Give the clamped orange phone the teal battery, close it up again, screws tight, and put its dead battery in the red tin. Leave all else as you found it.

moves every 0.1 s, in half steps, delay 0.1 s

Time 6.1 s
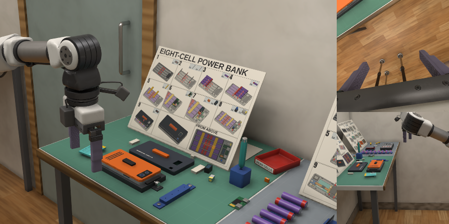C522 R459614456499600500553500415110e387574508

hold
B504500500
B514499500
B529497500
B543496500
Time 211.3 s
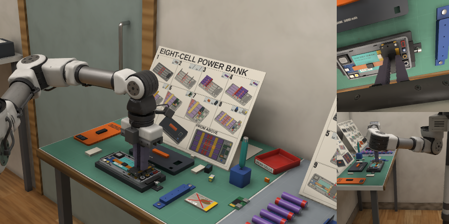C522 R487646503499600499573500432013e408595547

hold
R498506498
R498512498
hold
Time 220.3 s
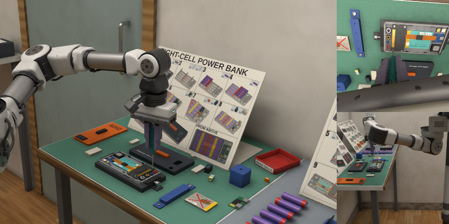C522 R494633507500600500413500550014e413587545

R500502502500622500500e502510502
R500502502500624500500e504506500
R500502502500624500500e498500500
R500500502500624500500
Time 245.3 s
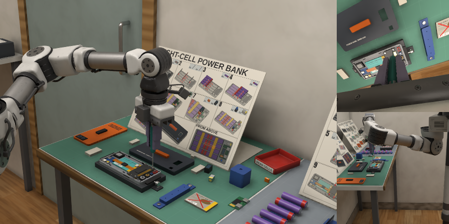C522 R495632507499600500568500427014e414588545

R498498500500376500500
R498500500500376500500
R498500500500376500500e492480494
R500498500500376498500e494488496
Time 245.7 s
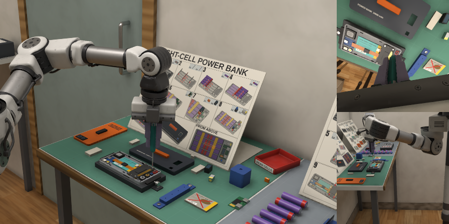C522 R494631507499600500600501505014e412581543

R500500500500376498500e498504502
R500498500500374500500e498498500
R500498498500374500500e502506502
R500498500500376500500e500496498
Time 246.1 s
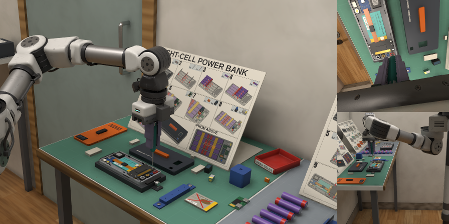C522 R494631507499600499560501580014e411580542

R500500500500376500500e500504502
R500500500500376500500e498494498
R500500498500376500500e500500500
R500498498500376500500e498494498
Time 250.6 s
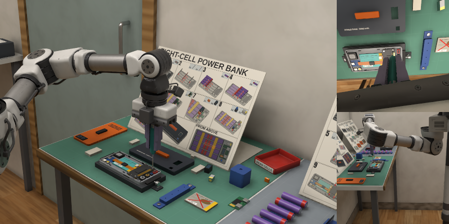C522 R495633507499600499579500438014e414590545

hold
hold
R500498500500492500500
R500494500500482500500
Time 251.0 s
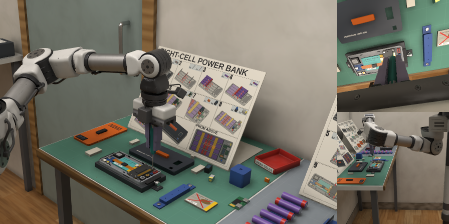C522 R495633507499600499575500433014e414589545

R500486500
R500480500500486500500
R498486502500450500500
R496496504500408500500e482458489
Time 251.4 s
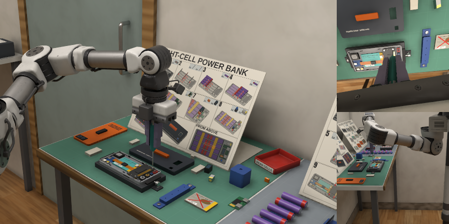C522 R495630507499600499582500443014e413587545

R494500506500384500500
R494500506500378500500e484470491
R494500504500378500500e488490498
R494500504500378500500e492502502
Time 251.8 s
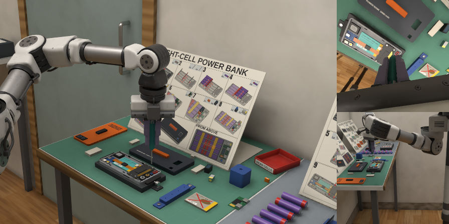C522 R494630508499600499598501520014e410580542

R492500504500378500500e492498500
R494500504500378500500e492500502
R494500504500378500500e492496500
R494500504500378500500e494500500
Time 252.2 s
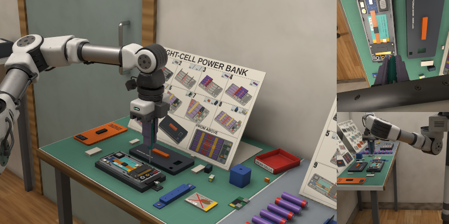C522 R492630509500600499550501587014e408580543

R494500504500376500500e492498500
R496500504500376500500e494504502
R496500504500378500500e494498500
R496500504500378500500e496506502
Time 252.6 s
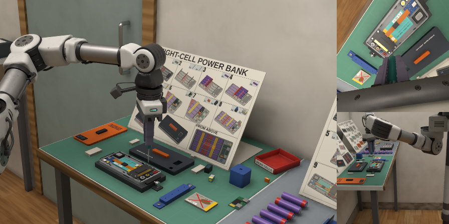C522 R491630510500600499466501594014e407579543

R494500504500378500500e494496498
R496500504500378500500e496504502
R496500506500378502500e494492498
R496500504500384500500e500506502
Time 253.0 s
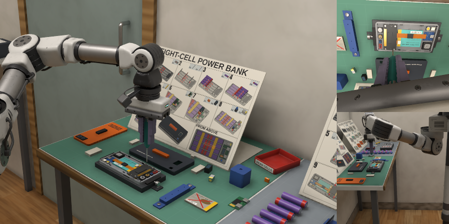C522 R490630511500600499407500537014e406580543

R496500504500424500500e500512504
hold
R500500500500494500500
hold
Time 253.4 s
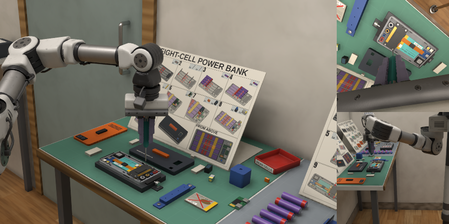C522 R490630511499600499400499493014e405581543

hold
hold
R500506500500532500500
R500512500500560500500
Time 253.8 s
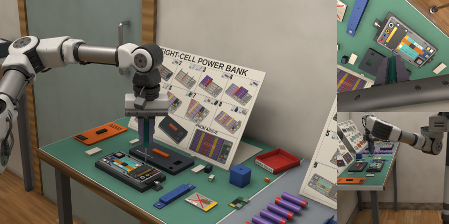C522 R490631511499600499400499499014e405582543

R500514500500550500500
R500510500500524500500
R500506500500526500500
R500504500500548500500
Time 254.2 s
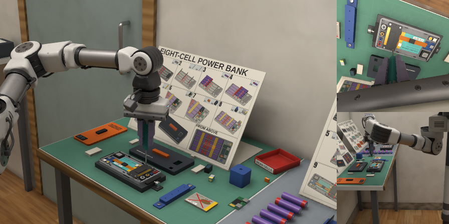C522 R490632511500600500403500524014e406585545

R500504502500582500500
R500504502500608500500e506524506
R500502502500620500500e504516504
R500502502500624500500e502510502
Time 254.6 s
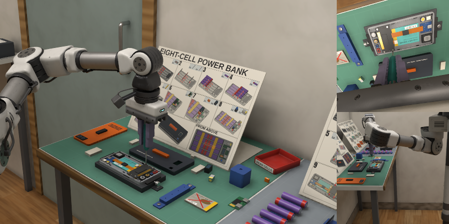C522 R490633511500600500434500575014e407589546

R500502502500624500500e498500500
R500502502500624500500e498498500
R500502502500624500500e498492498
R500502502500626500500
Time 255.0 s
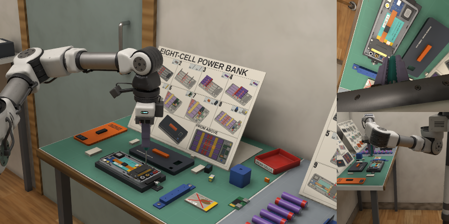C522 R489633511500600499515501599014e407590546

R500502502500626500500e500496498
R502502500500624500500
R502502500500624500500e500492498
R502502500500624500500e502500500
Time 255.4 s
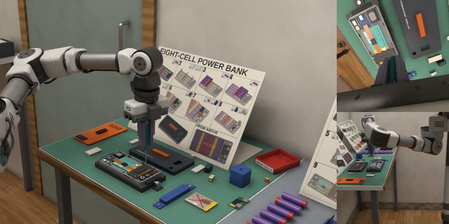C522 R490633512500600499585501552014e407590546

R502502500500624500500e500498500
R502502500500626500500e500500500
R502502500500626500500e500506502
R500502500500624500500e500500500
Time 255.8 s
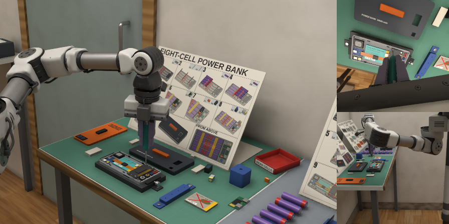C522 R490633512499600499595501468014e407589546

R500502500500624498500e500508502
R500502500500626498500e498494498
R502502498500626500500e502500500
R502502498502614500500
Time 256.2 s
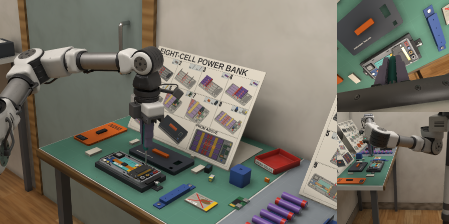C522 R490633512500600499536499407014e407590546

R500498500502566500500
R500494500500508500500
R500490500500444500500
R500492500500400500500
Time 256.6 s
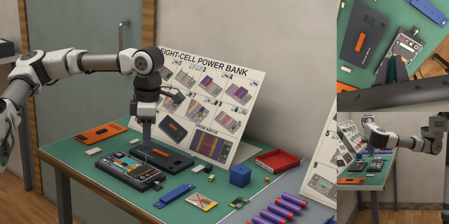C522 R490632511499600499504499400014e408591546

R500496500500380500500
R500498502500376500500e488468492
R500498502500376500500
R500498500500376500500
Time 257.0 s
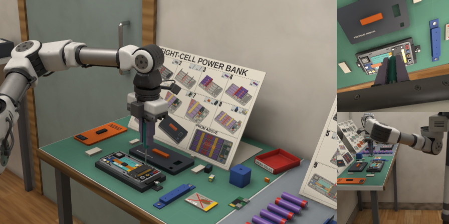C522 R490631512499600499577500436014e406584544

R498498500500376500500e494484494
R498500500500376500500e494494498
R498500500500376500500e498506502
R498498500500376500500e498498500
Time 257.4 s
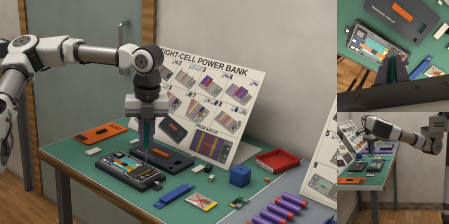C522 R490631512499600499599501517014e405580543

R500498498500376500500e500504502
R500500500500374500500e498494498
R500500500500374500500e500502500
R498500500500374500500e498496498
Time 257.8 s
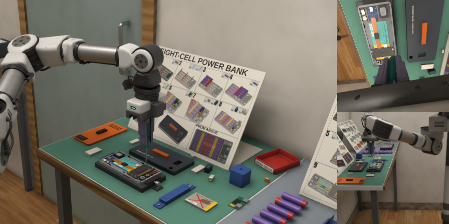C522 R490631512499600499550501586014e405580543

R498500498500376500500e500500500
R500500498500376500500e502504502
R502498498500376500500e502500500
R500498500500376500500e502498498
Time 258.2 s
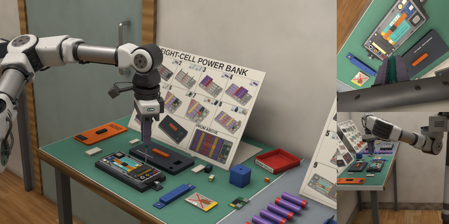C522 R490631511500600499466501594014e405580543

R500498500500374500500e502494496
R500500498500374500500e502496498
R502500500500376502500e506506502
R502500500500384500500e502500500
